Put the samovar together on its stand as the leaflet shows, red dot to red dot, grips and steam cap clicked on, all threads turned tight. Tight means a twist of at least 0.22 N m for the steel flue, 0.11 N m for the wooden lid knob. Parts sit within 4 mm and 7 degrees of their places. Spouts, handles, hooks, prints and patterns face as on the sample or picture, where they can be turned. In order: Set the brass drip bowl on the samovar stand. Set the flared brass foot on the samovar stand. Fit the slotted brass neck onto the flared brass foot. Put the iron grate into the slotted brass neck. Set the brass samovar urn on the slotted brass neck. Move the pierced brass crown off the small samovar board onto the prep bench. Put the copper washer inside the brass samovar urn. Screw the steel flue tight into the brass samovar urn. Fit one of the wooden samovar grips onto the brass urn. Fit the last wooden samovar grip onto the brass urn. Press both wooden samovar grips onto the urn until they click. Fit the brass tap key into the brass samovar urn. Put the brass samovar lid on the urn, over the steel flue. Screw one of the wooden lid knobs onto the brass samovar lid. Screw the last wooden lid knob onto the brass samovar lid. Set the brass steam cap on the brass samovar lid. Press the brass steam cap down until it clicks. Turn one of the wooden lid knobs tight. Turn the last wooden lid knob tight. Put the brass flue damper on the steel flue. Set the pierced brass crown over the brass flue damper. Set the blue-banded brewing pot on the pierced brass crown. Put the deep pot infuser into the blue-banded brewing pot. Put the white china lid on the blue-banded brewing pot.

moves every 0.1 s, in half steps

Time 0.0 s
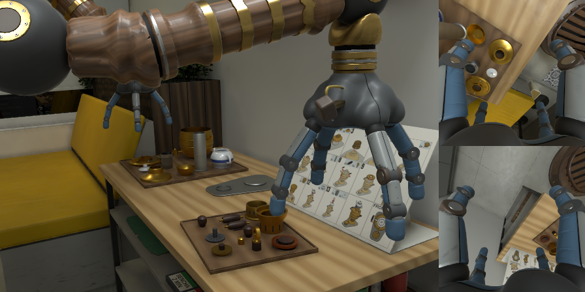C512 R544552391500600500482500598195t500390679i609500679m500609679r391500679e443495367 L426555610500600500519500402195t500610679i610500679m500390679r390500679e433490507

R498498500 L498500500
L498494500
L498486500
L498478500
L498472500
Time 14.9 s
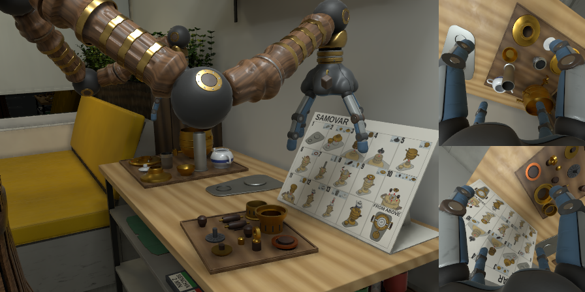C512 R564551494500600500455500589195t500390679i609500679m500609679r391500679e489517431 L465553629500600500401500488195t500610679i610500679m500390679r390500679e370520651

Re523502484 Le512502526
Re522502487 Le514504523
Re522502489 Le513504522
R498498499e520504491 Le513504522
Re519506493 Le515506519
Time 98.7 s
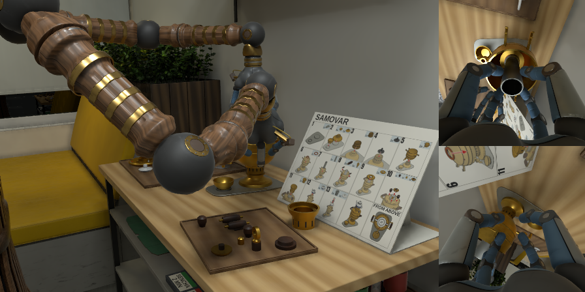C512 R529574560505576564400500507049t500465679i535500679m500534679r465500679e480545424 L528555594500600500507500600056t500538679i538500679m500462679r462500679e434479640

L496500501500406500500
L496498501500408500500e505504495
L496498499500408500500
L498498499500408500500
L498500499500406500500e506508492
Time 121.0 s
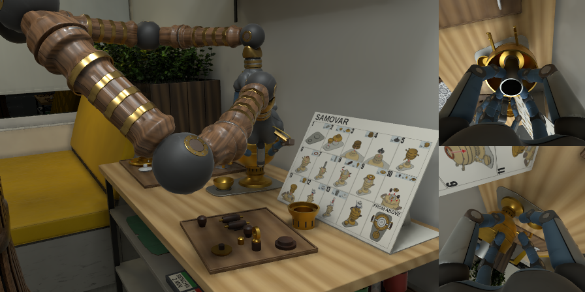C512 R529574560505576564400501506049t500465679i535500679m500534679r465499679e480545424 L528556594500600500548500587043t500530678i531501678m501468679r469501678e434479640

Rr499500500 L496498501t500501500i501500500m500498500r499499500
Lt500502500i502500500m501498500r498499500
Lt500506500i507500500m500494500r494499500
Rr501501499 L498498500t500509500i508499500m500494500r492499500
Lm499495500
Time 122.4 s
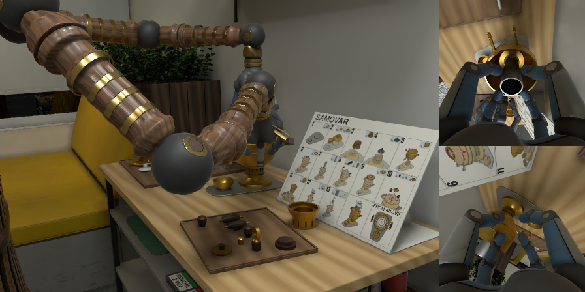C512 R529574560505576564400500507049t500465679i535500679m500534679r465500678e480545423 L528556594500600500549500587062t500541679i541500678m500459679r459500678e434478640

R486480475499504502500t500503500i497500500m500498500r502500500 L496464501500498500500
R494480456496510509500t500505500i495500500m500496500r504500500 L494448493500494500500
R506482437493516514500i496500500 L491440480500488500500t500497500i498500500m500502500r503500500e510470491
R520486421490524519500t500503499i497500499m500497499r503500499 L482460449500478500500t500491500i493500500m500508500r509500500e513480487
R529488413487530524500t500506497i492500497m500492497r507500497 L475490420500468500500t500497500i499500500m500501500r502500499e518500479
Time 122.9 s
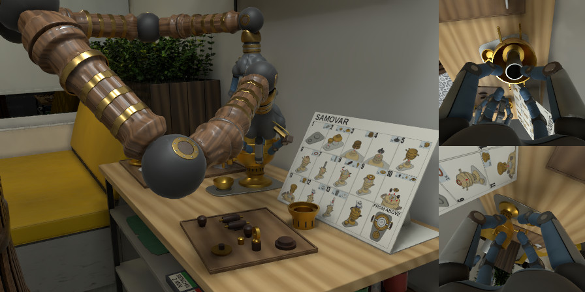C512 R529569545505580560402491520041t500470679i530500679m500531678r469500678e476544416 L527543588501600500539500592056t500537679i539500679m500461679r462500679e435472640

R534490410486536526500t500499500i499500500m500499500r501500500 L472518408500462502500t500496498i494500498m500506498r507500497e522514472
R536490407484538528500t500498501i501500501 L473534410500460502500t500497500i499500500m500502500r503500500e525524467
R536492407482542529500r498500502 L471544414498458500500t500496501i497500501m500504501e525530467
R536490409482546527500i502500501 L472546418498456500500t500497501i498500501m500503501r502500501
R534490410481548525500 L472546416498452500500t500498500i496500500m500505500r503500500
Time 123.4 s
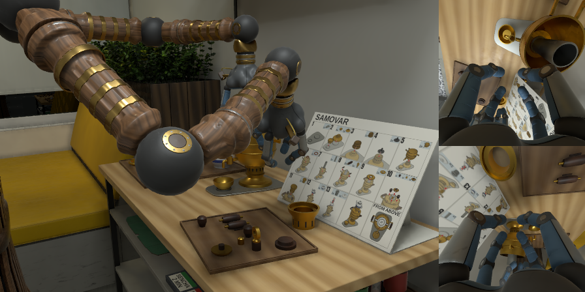C512 R539568518504588547422473557040t500470679i529500679m500529678r470500679e476539407 L519553564500600500501500600046t500532679i535500679m500466679r467500679e440478632

R534490410479550525500 L471546414500452500500i499500500m500501500r501500500
R536490407479552524500e516466482 L472548416500452500500t500495498i495500498m500506498r506500498e525532457
R536490407480554521500e516466480 L474548416500450500500t500499500i499500500m500501500r501500500e524532455
R536490407480554519500e514470482 L474546416500450498500t500498499i498500499m500503499r503500499e523536451
R534490410479552517500e513472487 L472548416498452499500t500502501i499500501m500499501r499500501e521540450
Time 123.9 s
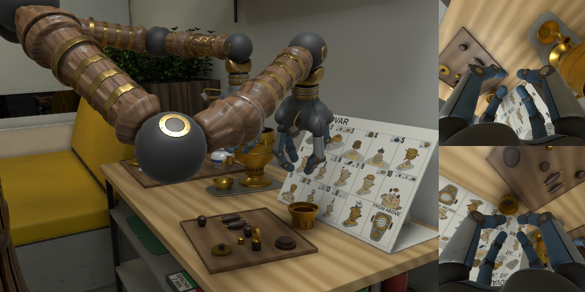C512 R549566492502596529467473590040t500470679i530500679m500529678r470500679e478532401 L512567539500600501454499589038t500529678i531500678m500471678r471500678e447487620

R535490412480552513500e515454476 L472548418498452500500
R534492410480552511500e517442467 L473552420500454500500
R534490408481550509500e518434463 L475556422500458498500
R534490410483548508500e515436468 L477558427500462498500
R532490410483544506500e509452477 L477558440498466500500
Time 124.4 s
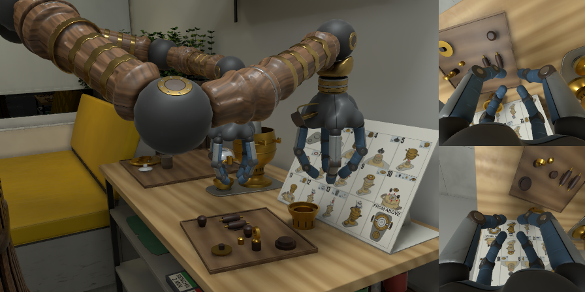C512 R558564468502599513512487598040t500470679i530500679m500529678r470500679e481517391 L506581519500600500424500565040t500530679i530500679m500470679r470500679e451498605

R532490416484538504500e508454480 L483558453498472500500
R528492426488532501500e509448477 L488556468500480498500
R523492433490526500500e506460482 L491548480500484498500
R518494444494516499500e502480491 L493536489
R513494460496508499500 L495526497
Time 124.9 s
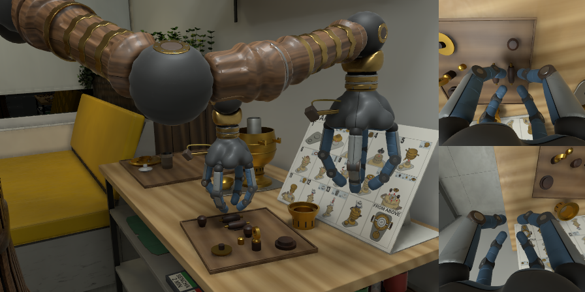C512 R567563445500600501544499590040t500470679i530500679m500529678r470500679e481507385 L503597508500600500411499546040t500530679i530500679m500470679r470500679e451507597

R505494478 L498512500
R499496494500502500500
hold
hold
L496498501500498500500
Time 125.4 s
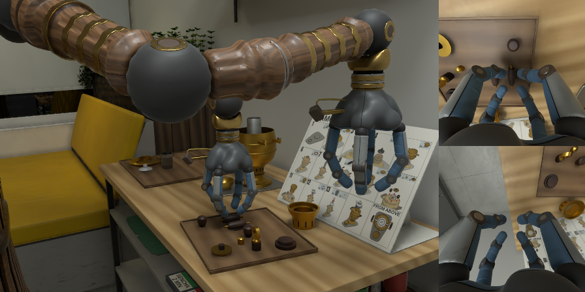C512 R568562442500600501546499589040t500470679i530500679m500529678r470500679e480506385 L503599508500600500412500547040t500530679i530500679m500470679r470500679e451508597

hold
hold
hold
R499498502 L498510500
L498524500
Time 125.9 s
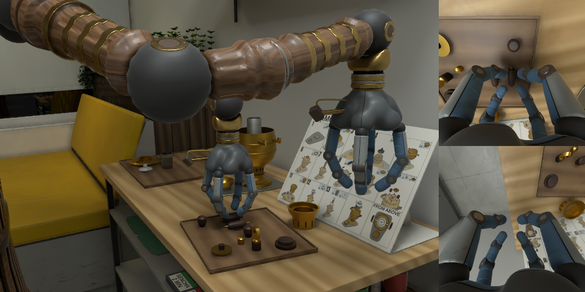C512 R568562442500600501546499589040t500470679i530500679m500529678r470500679e481506385 L503600508500600500411500546040t500530679i530500679m500470679r470500679e451508597

L496528501
L496526501t500497500i498500500m500503500r503500500
L496516501t500495500i495500500m500505500r505500500
L496506501t500495500m500505500r505500500
L498502500t500495500i495500500m500502500r505500500
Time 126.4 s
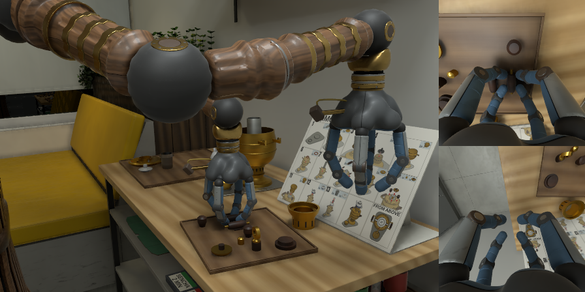C512 R568562442500600501546499589040t500470679i530500679m500529678r470500679e481506385 L503605508500600500411500546032t500525679i526500679m500473679r474500679e450512595

Lt500498499i498500499m500504498r503500499
L496504501t500496497i493500496m500508496r507499496
L496506501t500493495i489500493m500513493r512500493
L496506501t500493496i488500494
Li490501495m498511495r510498495
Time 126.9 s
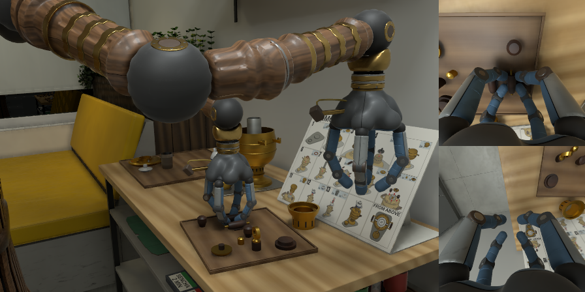C512 R568562442500600501545499589040t500470679i530500679m500529678r470500679e481506385 L503606508500600500411500546026t500522677i524499677m502477677r478502677e450512595

Li490502496m497510496r508497497
hold
Li490503496r508496497
hold
R494498501t500497500i503500500m500503501r497500500 L496500501
R484504512 L496488501
R473510523m500503500 L497470503498500499500i490504495m496509496r508495496
R459516534 L499450513e503476522
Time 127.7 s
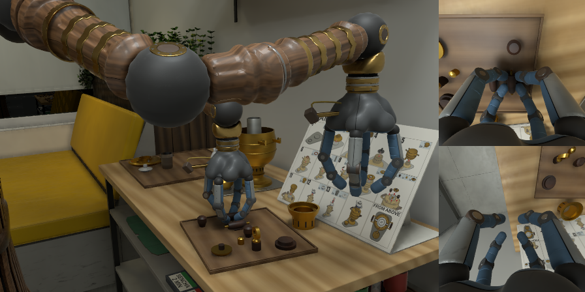C512 R565564444500600501545499589045t500467679i532500679m500532679r468500679e480508385 L503603508500600499411501546026t500522677i523499678m502477677r478502677e450511597

R447522545 L500436527496498499500e502468534
R435530556 L502428543493498497500e494468551
R429534564 L504426561493498497500
R426536569e490530511 L505432575491498498500i490505495r508494496
R426538569e500502502 L507440581491498496500
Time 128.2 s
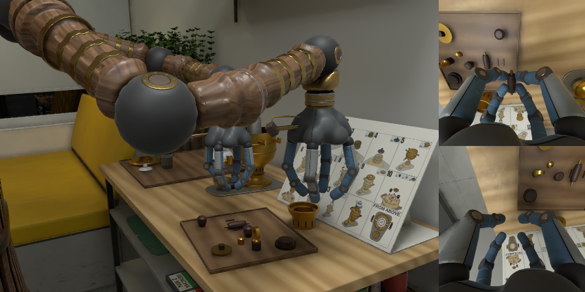C512 R550572458501600500546499589046t500467679i532500679m500533679r467500679e475518386 L504586519503600494411505544026t500523677i523499677m502477678r478502677e446503614

R425536565e503504505 L508444585491498496500
R425536563e499524515 L506448585491498496500
R425538565 L506452587491498496500i490506494m495509495r508494495
R425536567 L507452589489498496500
R425536567 L507452589489498496500e451486563
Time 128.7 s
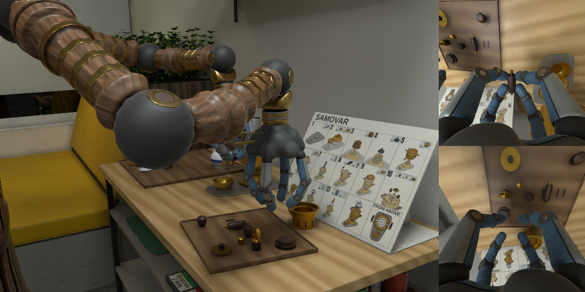C512 R528584479501600500546499589046t500467679i533500679m500533679r467500679e474524389 L507570545508598484410514542026t500523677i523500677m502477677r478502677e433499636

R427536565 L507452589489496496500e450484559
R432534559 L507452589489496496500e451490553
R439532554 L507454589489498496500i490506495m494509496r508493496e449498547
R451530545 L507454589489498496500e450496543
R461528534 L507452589489498496500e452492540
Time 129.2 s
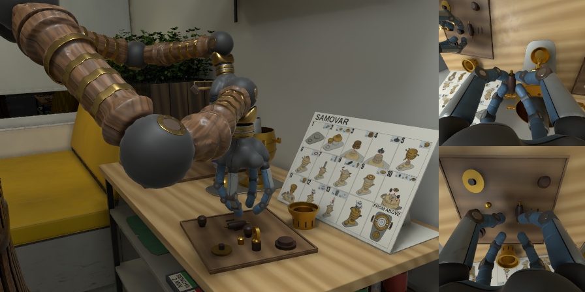C512 R511594495501600500546499589046t500467679i533500679m500533679r467500679e473534397 L510557570512596473410522537026t500523677i523500677m501477677r478502677e418496651

R474526521 L509452588488496495500e457492535
R484522512 L509454588489496496500
R493512504 L507454589491498496500
L507456589491498496500
L506464593491498496500e470494520
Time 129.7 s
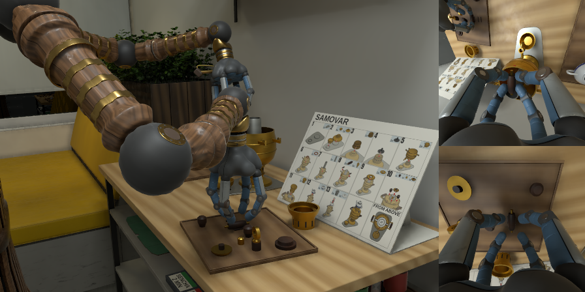C512 R507599498500600500546499589046t500467679i533500679m500533679r467500679e472537399 L513544594517592464410529532026t500523677i523500677m501477677r478502677e406495660

L508480593491498496500e473500515
L508510586491498496500t501494498i490507495m493509496r508492496e477518507
R498498500 L505542575491498498500e482534500
L502560551493498497500e486540495
L501564529495498497500e490538492
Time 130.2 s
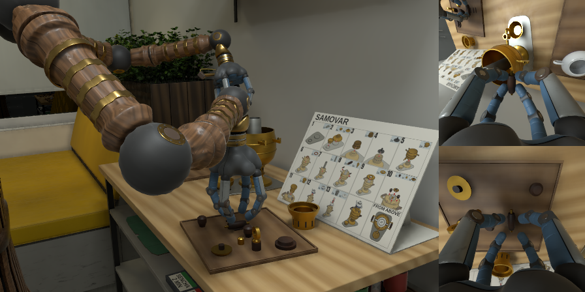C512 R507599498500600500546499589046t500467679i533500679m500533679r467500679e472536399 L516550616519588456410534528026t500522678i523500677m501477678r478501677e399500662

L498560511e496534491
L497548503500498498500e498532490
L498534500500498498500e500522492
L498524500t501494497m492510495e505508495
L498512500e507502496
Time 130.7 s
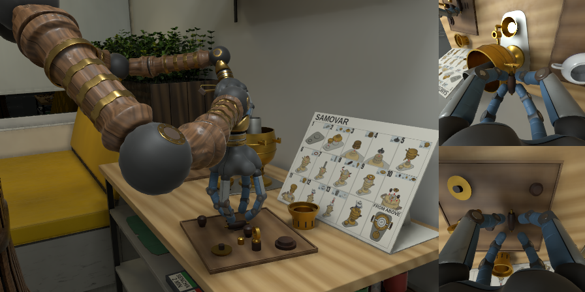C512 R507599498500600500546499589046t500467679i533500679m500533679r467500679e472537399 L516562617521586454410536527026t500522678i523500677m501476678r478501677e397507661

Le507502496
hold
hold
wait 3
R500500498 L498498499
hold
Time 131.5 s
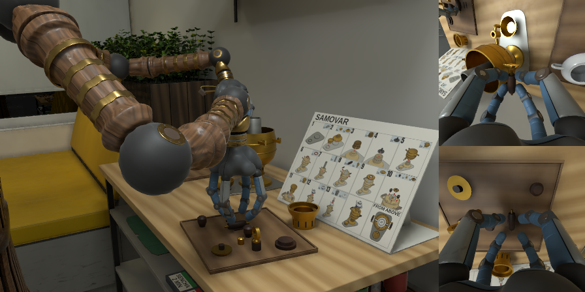C512 R507599498500600500545499589046t500467679i533500679m500533679r467500679e472537399 L516563617521587455410536527026t500522678i523500677m501476678r477501677e397508661

hold
R498498499
hold
R498500499
R498512499
R498524500
R498526500
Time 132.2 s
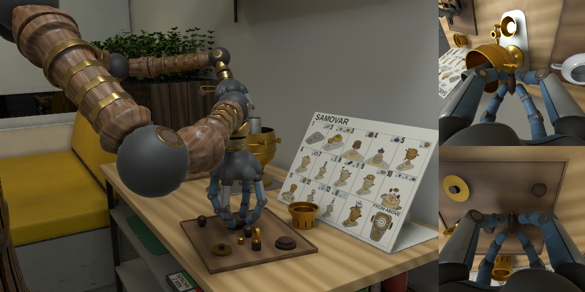C512 R508602498500600500545499589046t500467679i533500679m500533679r467500679e471537399 L516563617521587455410536527026t500522678i523500677m501476678r477501677e397508661

R498524499t500503500i497500500m500498500r503500500
R498518499t500509500i495500500m500492500r505500500
R498508500t500505500i495500500m500490500r505500500 Lt501494496i491507495
Rt500505500i495500500m500495500r505500500
R498502500t500504500i494500500m500496500r505500500
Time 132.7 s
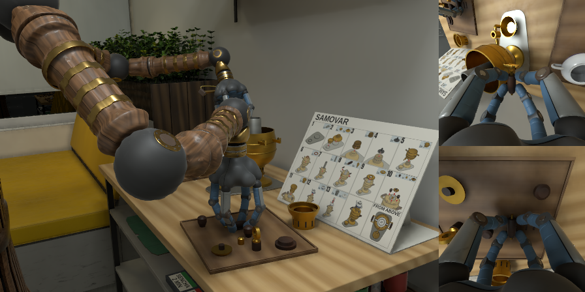C512 R507606498500600500545500589032t500474679i528500679m500526679r473500679e470539400 L516563617521587455410536527026t500522677i523500677m501476678r477501677e397508661

R500504500t500501499i498500499m500498499r501500499
R500508498t500503498i494500497m500493497r506500497 L500498498
Rt500507496i489500494m500488494r511500494 Lt501494497
Rt500508496i488500494m500487494r512501494
hold
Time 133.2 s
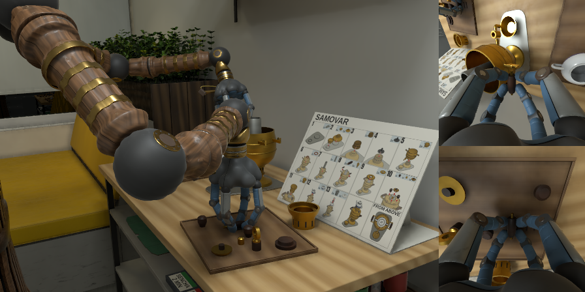C512 R507606497500600500546500589025t500476677i522503676m503521677r477498677e470539400 L516563617521587455410536527026t500522677i523500677m501476678r477501677e397508661

Ri492497496m497490495r509502496
Ri494495498m495491496r507504497
Lt501494497
R500502500i494494497m494491495 Lt501494498
R500488502 Lt501494498
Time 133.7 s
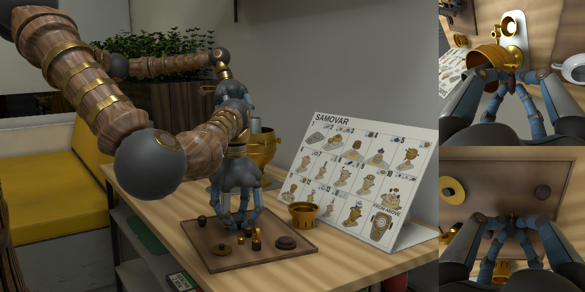C512 R507606497500600500546500589025t500476677i522502677m502521677r477498677e470539400 L516563617521587455410536527026t500522677i523500677m501476678r477501677e397508661

R501472506i494493497r507505496 Lt501494497
R509456522504498501500
R516448539507498504500t500508496i494492497r508506496
R524448558512496505500m493492495e543486541 Lt501494497
R530448573514496505500i495491497 Lt501494497
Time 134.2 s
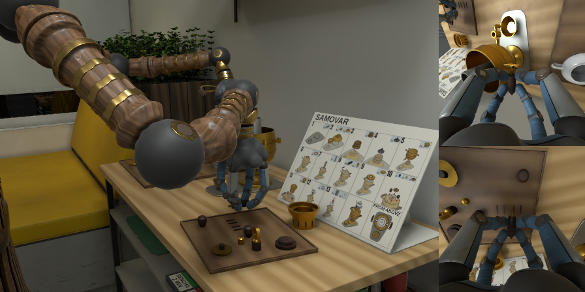C512 R512593508497600507544495590025t500476678i522502676m502521677r477498677e477536405 L516563617521587455410536527026t500522677i523500677m501476678r477501677e397507661

R533446579516496507500 Lt501494497
R533448579518496506500 Lt501494497
R533448577518496506500 Lt501494497
R533448577518496506500m492492496r508507496 Lt501494497
R533448579520496508500e539480550 Lt501494497
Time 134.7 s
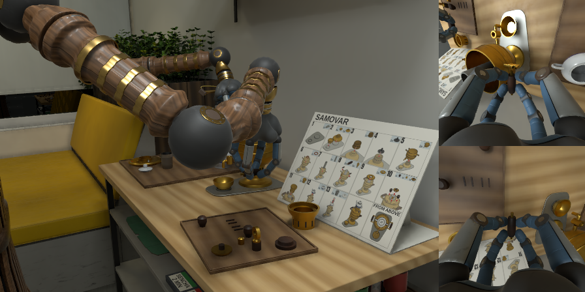C512 R522579531489597522541484590025t500476678i522502676m502521677r477498677e488533420 L516563617521587455410536527026t500522677i523500677m501476678r477501677e397507661

R535448578520496508500 Lt501494497
R534448576520496506500 Lt501494497
R533448577520496506500 Lt501494497
R533450577519496504500 Lt501494497
R532452575517496504500m491491496r508508496 Lt501494497
